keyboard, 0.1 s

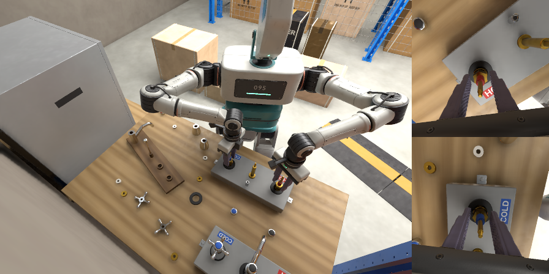R 85 789 509, 0 100 1, 61 -1 79, 38. L 280 781 384, 0 100 0, -49 0 87, 38. Base. Camera 870, -2 78 63, 100 3 0

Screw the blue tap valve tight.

R> q12
